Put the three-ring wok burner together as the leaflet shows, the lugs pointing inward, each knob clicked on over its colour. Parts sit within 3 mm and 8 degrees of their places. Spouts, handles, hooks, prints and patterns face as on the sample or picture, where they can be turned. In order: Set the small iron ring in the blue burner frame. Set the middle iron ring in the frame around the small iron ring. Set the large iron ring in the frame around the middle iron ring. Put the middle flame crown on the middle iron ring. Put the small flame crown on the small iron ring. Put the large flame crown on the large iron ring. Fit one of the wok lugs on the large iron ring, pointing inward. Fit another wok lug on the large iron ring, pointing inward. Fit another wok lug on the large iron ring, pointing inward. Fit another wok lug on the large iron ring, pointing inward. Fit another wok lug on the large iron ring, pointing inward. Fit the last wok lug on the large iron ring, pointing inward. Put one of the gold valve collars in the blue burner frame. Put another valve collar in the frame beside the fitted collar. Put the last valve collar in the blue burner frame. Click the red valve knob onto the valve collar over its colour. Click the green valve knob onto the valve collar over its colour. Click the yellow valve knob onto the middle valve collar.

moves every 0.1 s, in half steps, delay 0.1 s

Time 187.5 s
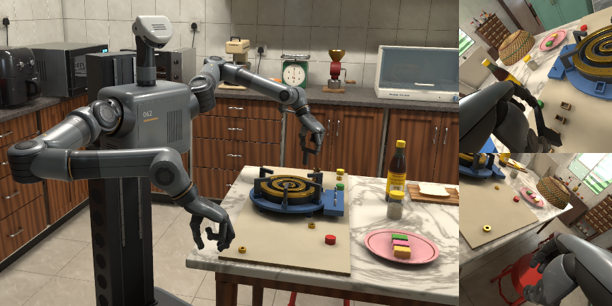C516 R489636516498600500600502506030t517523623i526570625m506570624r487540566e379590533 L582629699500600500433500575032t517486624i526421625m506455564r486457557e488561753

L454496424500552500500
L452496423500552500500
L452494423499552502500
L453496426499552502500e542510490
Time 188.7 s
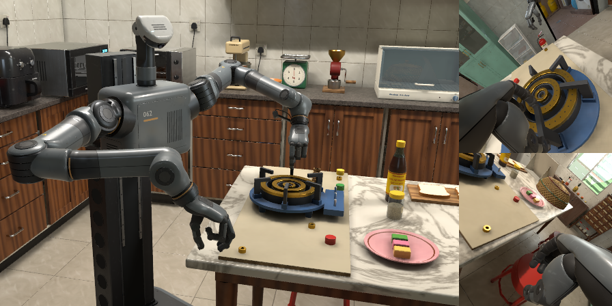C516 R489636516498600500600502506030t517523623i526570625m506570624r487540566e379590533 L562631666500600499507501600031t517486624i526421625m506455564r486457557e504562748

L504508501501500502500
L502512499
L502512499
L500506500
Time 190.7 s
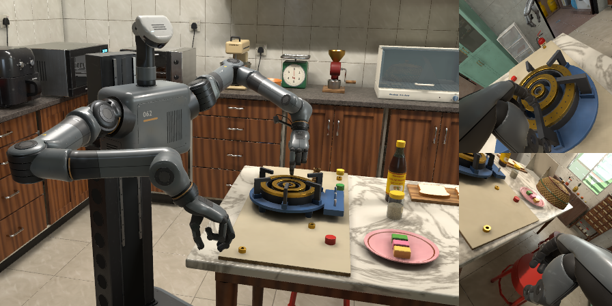C516 R489636516498600500600502506030t517523623i526570625m506570624r487540566e379590533 L562636666499600499507501600036t517489624i527418625m506455564r486457557e506561747

L499498502t500506500i500494500m500501505r500501505
L500486500t500503500i500496500m500502507
L501472498t500499500i500501500m500501507r500501505
L501464498i500503500m500500506r500501505
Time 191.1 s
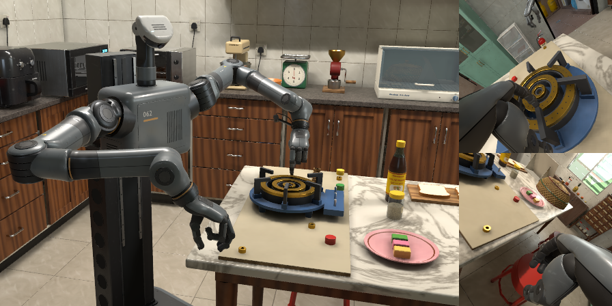C516 R489636516498600500600502506030t517523623i526570625m506570624r487540566e379590533 L562634666499600499507501600042t516494624i527413625m506457569r487458561e506561747

L500466500r500501504
L500480500r500501503
L500494500m500500501r500501502
hold
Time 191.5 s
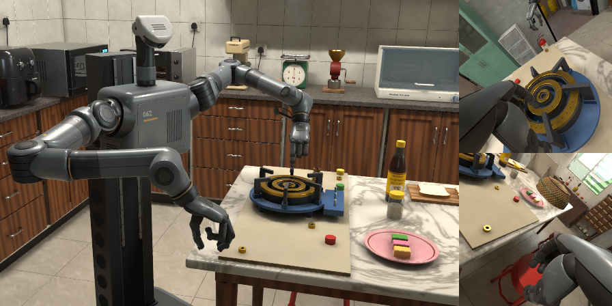C516 R489636516498600500600502506030t517523623i526570625m506570624r487540566e379590533 L562628666499600499507501600039t517492624i527416625m506456574r487460566e504562748

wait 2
Lt500504500i500495500m500499508
Lt500511500i501487500m500493527
Lt500517499i502484500m500467545
Lt500517498i501486499m500443540
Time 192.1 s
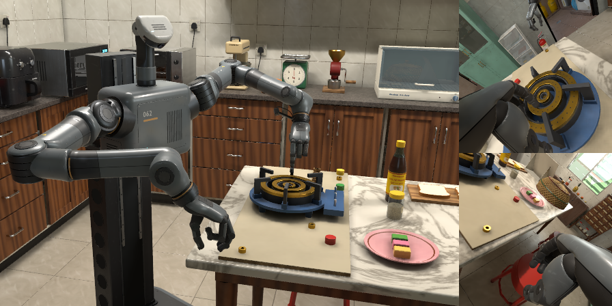C516 R489636516498600500600502506030t517523623i526570625m506570624r487540566e379590533 L562628666499600499507501600046t517496624i527410625m506456585r487460567e504562748

Li501492498m500452523
Li501495499m500466505
Lm500485500
Lm500492499
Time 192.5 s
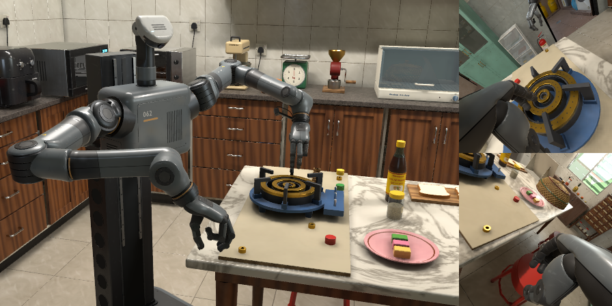C516 R489636516498600500600502506030t517523623i526570625m506570624r487540566e379590533 L562628666499600499507501600096t516512622i529396624m506401626r487460567e504562748

L503500503t500490502i499508501m500504499
L513504512500492500500t500484502i499514502m500511500
L529510524500482500500t500483501i499515501m500511500
L549516540500472500500t500488500i499512500m500512500
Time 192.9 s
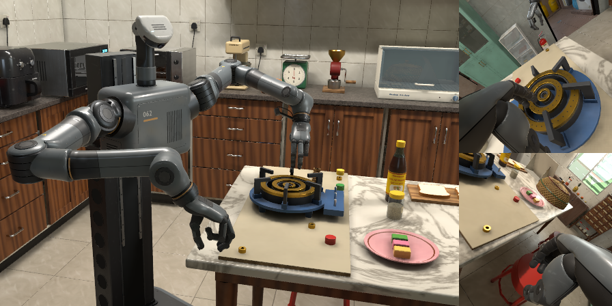C516 R489636516498600500600502506030t517523623i526570625m506570624r487540566e379590533 L563629667499600500505501600087t516504624i528402625m506399625r487460567e504562748

L567520551500464500500t500490500i499510500m500511500e498502501
L577524560500456500500t500492500i499510500m500512500e502506501
L584524566501452498500t500493500i500504500m500511500
L585526568501452498500i500504500m500505500
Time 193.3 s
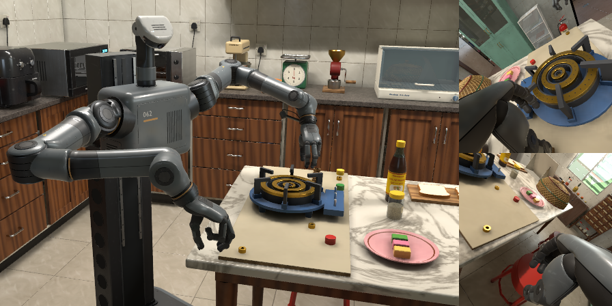C516 R489636516498600500600502506030t517523623i526570625m506570624r487540566e379590533 L577633677498600499478501598058t517490624i527417625m506414625r487460567e504562748

L585526568501452498500t500499500i500501500m500501500
L586526566501452498500t501491499i499506499m500504499r500500498
L586528566501450498500t500499500i500501500m500502500r500499500
L584532566501452498500t500501500r500500501
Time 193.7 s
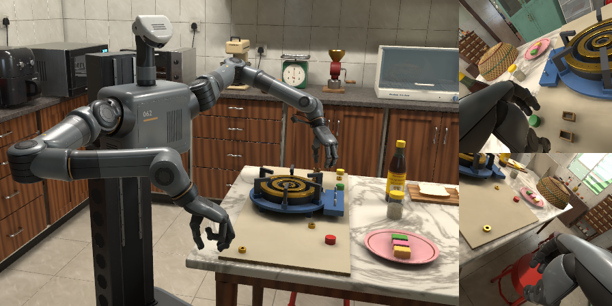C516 R489636516498600500600502506030t517523623i526570625m506570624r487540566e379590533 L595639692498600498445500584048t517485624i526421625m506419625r487460566e508560746

L579538562501454498500r500500501
L569546553501460498500t500502500
L552550539501470498500
L529544522501484498500
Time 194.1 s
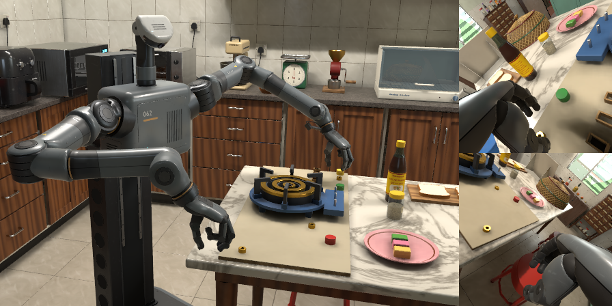C516 R489636516498600500600502506030t517523623i526570625m506570624r487540566e379590533 L612647705499600498421500561048t517485624i526421625m506421625r487460567e518558740

L512534509501494498500
hold
L500504500
L499500502
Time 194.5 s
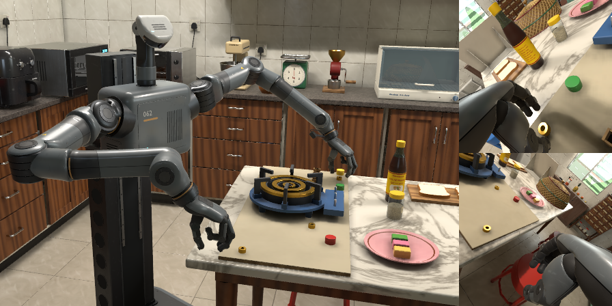C516 R489636516498600500600502506030t517523623i526570625m506570624r487540566e379590533 L616654708500600498416501555048t517486624i526421625m506421625r487460567e523558735

hold
hold
hold
L499500498
L499500496
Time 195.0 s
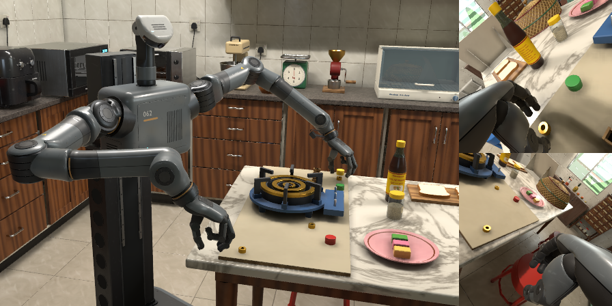C516 R489636516498600500600502506030t517523623i526570625m506570624r487540566e379590533 L616654708500600498416501555048t517486624i526421625m506421625r487460567e523558735

hold
hold
hold
L498510501502498501500t500496500i500504500m500504500
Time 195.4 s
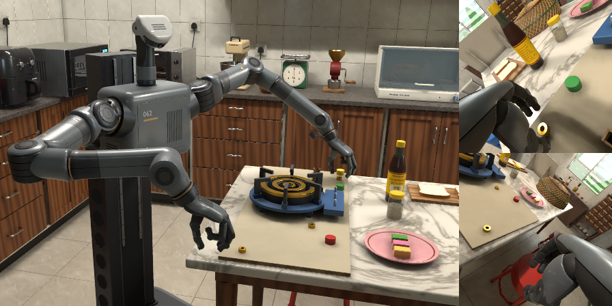C516 R489636516498600500600502506030t517523623i526570625m506570624r487540566e379590533 L616654708500600498416501555048t517486624i526421625m506421625r487460567e523558735

L497520503t500495500i499506500m500505500
L497524503t500495500m500505500
L499520502t500496500i499506500m500505500
L500512500t500496500i499506500m500505500
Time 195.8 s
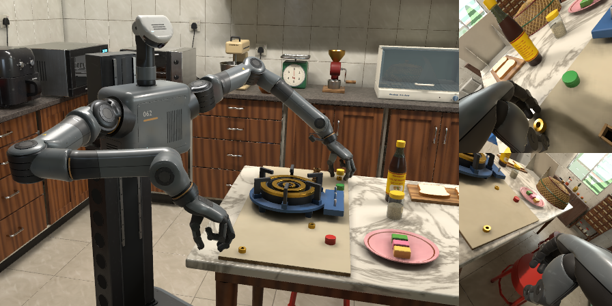C516 R489636516498600500600502506030t517523623i526570625m506570624r487540566e379590533 L616658708500600499416500554038t517481624i526426625m506426625r487460567e525559734

L500504500t500496500i499506500m500505500
Lt500496500i499507500m500506500
Lt500496500i499508499m500505500
L497504503t500496500i499509499m500506500
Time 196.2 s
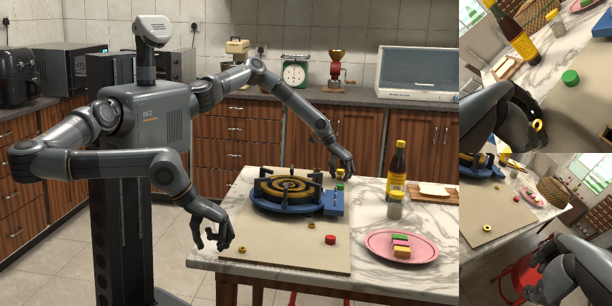C516 R489636516498600500600502506030t517523623i526570625m506570624r487540566e379590533 L616659708500600499416501554029t517477624i526430626m506433625r487460567e526559733

L497504503501500502500t500495500i499509499m500506500
Li499507500m500506500
Lt500495500i499507500m500506500
Lt499500500i499508499m500503500
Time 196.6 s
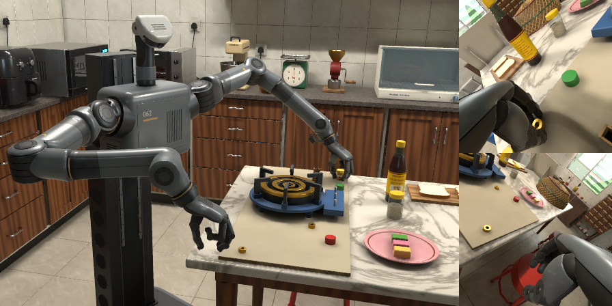C516 R489636516498600500600502506030t517523623i526570625m506570624r487540566e379590533 L616658708500600499416501554018t517472624i525437626m506439625r487460567e526559733

Li499510499m500500499
Li499510499
Lt502484496i499509497m500508497r500500499
Lt504470489i499515493m500515494r500500497
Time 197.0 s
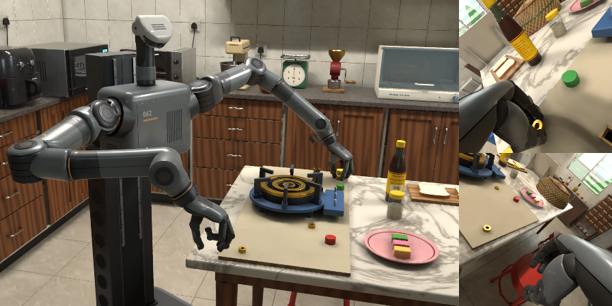C516 R489636516498600500600502506030t517523623i526570625m506570624r487540566e379590533 L616658708500600499416501554016t516473624i524443627m506440625r487460567e526559733

Lt506460482i499518490m500519491
L497502503t505462483r500500497
L498488501m500519490r500500497
L499474498t505464484r500500497
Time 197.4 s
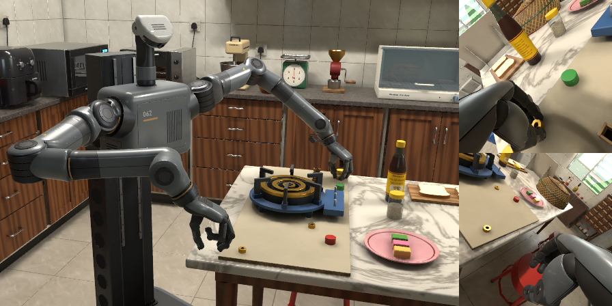C516 R489636516498600500600502506030t517523623i526570625m506570624r487540566e379590533 L616658708499600499416500554011t516470623i524443625m506441625r487460563e526559734

L495462474500504500500r500500497
L486458451500508500500
L479460424500512500500t505466485i499516493m500518490r500499497
R498500499 L473468406500516500500t504473490i499512495m500515493
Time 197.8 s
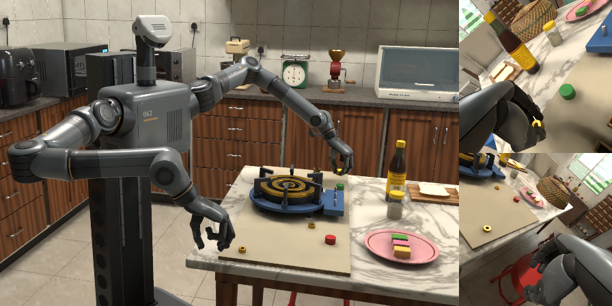C516 R489636517498600500600502506030t517523623i526570625m506570624r487540566e379590533 L613651701499600499418500557011t516470623i524444624m506441625r487460560e521558737

L469474397500518500500t504474490r500499498
L467474396498516499500r500499498
L467474396498516499500
L467476398500518500500
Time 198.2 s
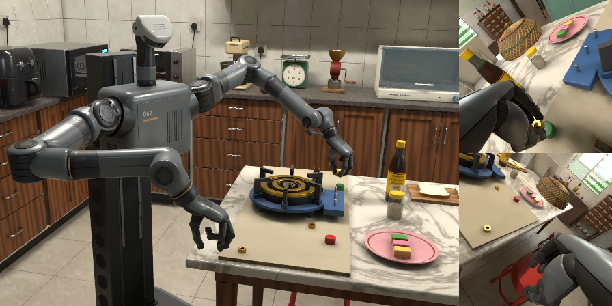C516 R489636516498600500600502506030t517523623i526570625m506570624r487540566e379590533 L607645679499600499426500567011t517470623i524443625m506441625r487458557e521557737

L467476396500518500500
L469476399499516502500
L473482408499516502500
R502500501 L477490422498514499500
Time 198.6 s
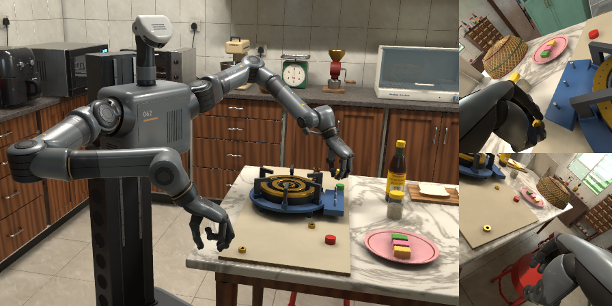C516 R489636516498600500600502506030t517523623i526570625m506570624r487540566e379590533 L600639657499600500435499576011t517470623i524443625m506441625r487458557e525557734

L483504446498508499500
L489514470498504499500
L494512490
hold
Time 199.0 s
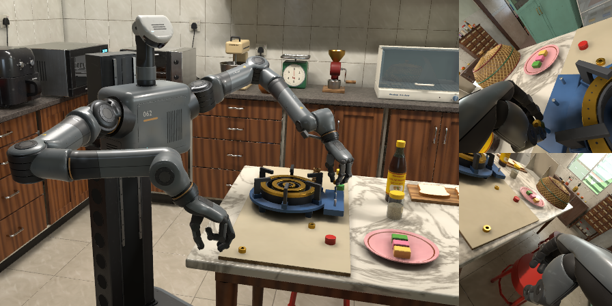C516 R489636516498600500600502506030t517523623i526570625m506570624r487540566e379590533 L597641647499600499439500580011t517470623i524443625m506441625r487458557e529557729

L499500502500500500500
L500500500
L500502500
R498500499 L501508498
L499512498501500498500
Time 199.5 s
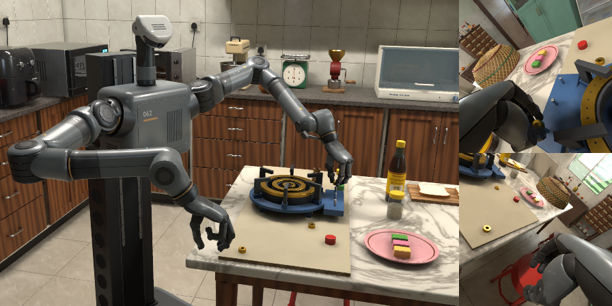C516 R489636516498600500600502506030t517523623i526570625m506570624r487540566e379590533 L597641647499600499439500580011t517470623i524443625m506441625r487458557e529557729

L500512500m500516492r500499500
L500512500
hold
hold
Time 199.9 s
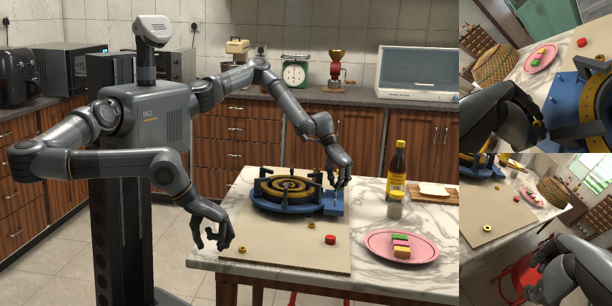C516 R489636516498600500600502506030t517523623i526570625m506570624r487540566e379590533 L597644647500600499439500580011t517470623i524443625m506441625r486457556e530558728

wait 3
L499500502
hold
L499500502i499512495m500516491
hold
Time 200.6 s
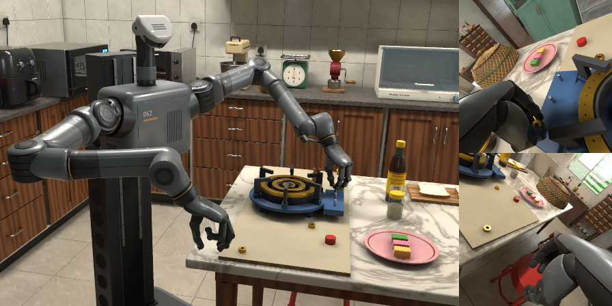C516 R489636516498600500600502506030t517523623i526570625m506570624r487540566e379590533 L597644647500600499439500579011t517470623i524443625m506441625r486457556e530558728

L500500500502500501500
hold
L500510500
R502500501 L499518502
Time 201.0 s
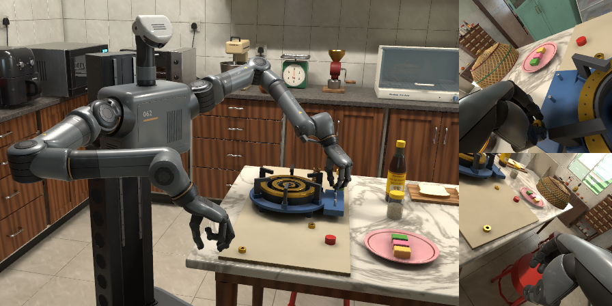C516 R489636516498600500600502506030t517523623i526570625m506570624r487540566e379590533 L597644647500600500439500580011t518470623i524443625m506441624r486457556e530558728

L499522504
L499520502
L499514502t502471489i499514495m500517491
Lt502469487i499515494m500518490
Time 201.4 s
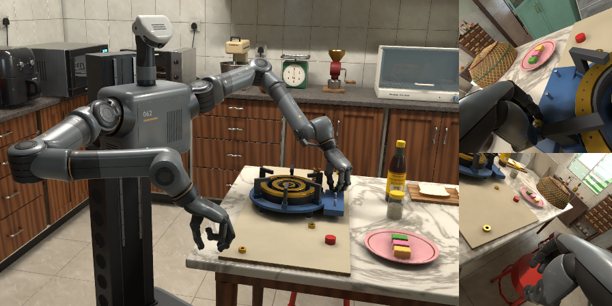C516 R489636516498600500600502506030t517523623i526570625m506570624r487540566e379590533 L597648647500600500439500580011t518470623i524443625m506441624r486457556e531559727

hold
Lt503466485i499517493m500520489
Lt502472490i499513495m500516492
L499500502t501490498i500504499m500506498
L499498502t500501500i500499500m500499500
Lt500501500i500499500m500499500
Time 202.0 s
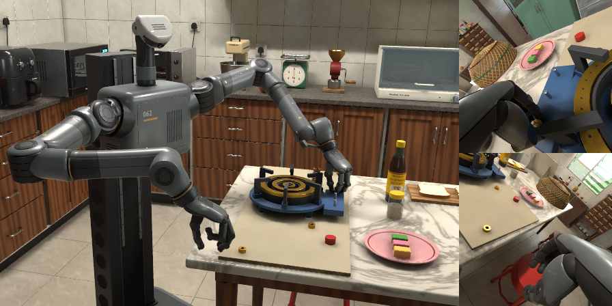C516 R489636516498600500600502506030t517523623i526570625m506570624r487540566e379590533 L597649647500600500439500580012t517470624i524442625m506441625r486457556e532559727

Lt500502499i500499499m500499499
Lt500502499i500498499m500499499
Lt500505499i501494499m500494499r500501502
Lt499505501i501491500m500493500r500501505
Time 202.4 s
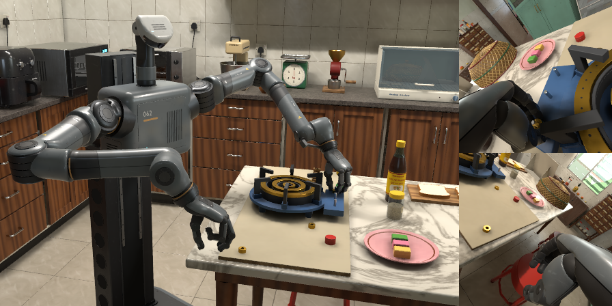C516 R489636516498600500600502506030t517523623i526570625m506570624r487540566e379590533 L597649647500600500439500579017t518472623i525439625m506438625r486457556e531559727

R498500499 L501500498t499502501r500503507
L501496498t499502500i501495500m500496500r500502507
L501484498t500506500i501492500m500492500r500501505
L499466498t500509500i501490500m500489500r500500503
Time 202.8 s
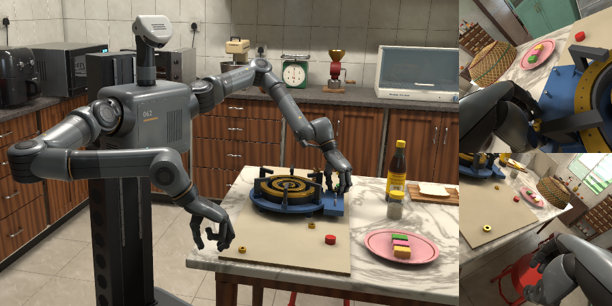C516 R489636516498600500600502506030t517523623i526570625m506570624r487540566e379590533 L597648647500600500439500579029t517476624i526431625m506431624r487460563e531559727

L497444497
L497426495
L493412488500498500500t500502500m500499500
L487408478500496500500
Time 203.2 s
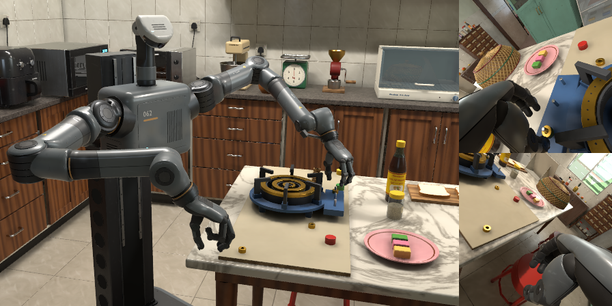C516 R489636516498600500600502506030t517523623i526570625m506570624r487540566e379590533 L597637647500600500439500580047t517485624i526421625m506421624r487460566e528557730

L479414463500492500500
L468432448499488502500
L460458433499486502500
L454486422500484500500
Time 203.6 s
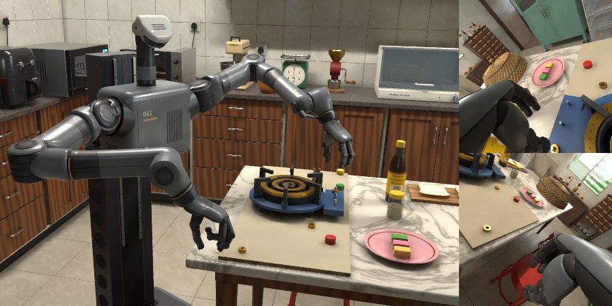C516 R489636516498600500600502506030t517523623i526570625m506570624r487540566e379590533 L592619639499600500435500576048t517485624i526421625m506421624r487460566e527555731

L452510417500484500500
L450528416498484499500e536498450
L451540419498484499500
R500498500 L456546424498484499500
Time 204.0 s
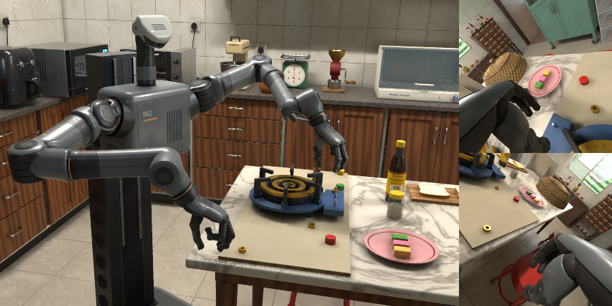C516 R489636516498600500600502506030t517523623i526570625m506570624r487540566e379590533 L582620622499600500426499568048t517485624i526421625m506421624r487460566e534555722

L457558429499486502500
L460566433498486499500
L465576443498488499500
L473582454498490499500
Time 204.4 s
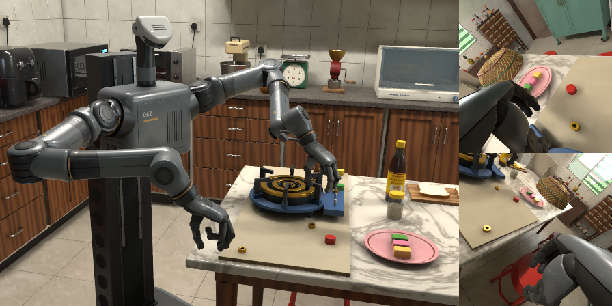C516 R489636516498600500600502506030t517523623i526570625m506570624r487540566e379590533 L572632606499600500419500559048t517485624i526421625m506421624r487460566e542558708

L482580468500494500500e522534450
L490570483500496500500e514530462
L496552493e508524477
L498534499
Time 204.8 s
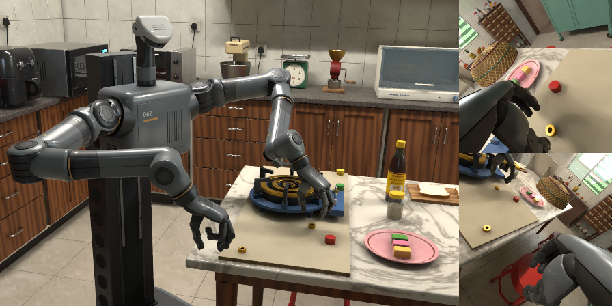C516 R489636516498600500600502506030t517523623i526570625m506570624r487540566e379590533 L568649598499600500416500554048t517485624i526421625m506421624r487460566e547565696

L498514501
L499504502
L500500500
hold
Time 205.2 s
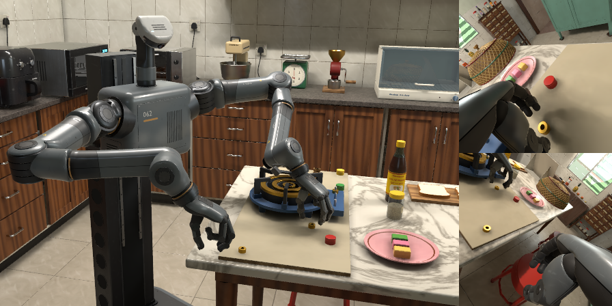C516 R489636516498600500600502506030t517523623i526570625m506570624r487540566e379590533 L568654598499600500416500554048t517485624i526421625m506421624r487460566e548568695

hold
L500500500t500499500i500501500
L500510500t500494500i500505500m500505500
L500522500
L500526500i500505500m500505500
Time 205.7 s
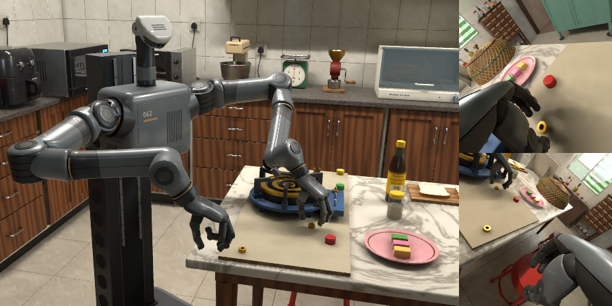C516 R489636516498600500600502506030t517523623i526570625m506570624r487540566e379590533 L568655598499600500416500554043t517483624i526423625m506423624r487460566e548568695

L500524500t500496500i500505500m500505500
Lt500496500i500505500m500505500
Lt500496500i500505500m500505500
Lt500495500i500505500m500505500
